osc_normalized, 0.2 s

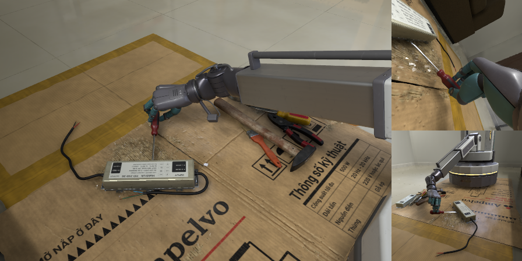R 887 14 63, 52 9 -85, 45 81 36, 16, tips 17 34 122, 24 66 123, 5 63 123, -8 29 64, -17 31 57. Camera 325 434 655, 51 -53 -68, -72 -69 0

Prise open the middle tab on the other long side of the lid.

[0.005, -0.004, -0.029, 0.042, 0.042, 0.001, 0.98, 0.000, 0.000, 0.000, 0.000, 0.000, 0.000, 0.000, 0.000, 0.000, 0.000, 0.000, 0.000, 0.000, 0.000, 0.000]
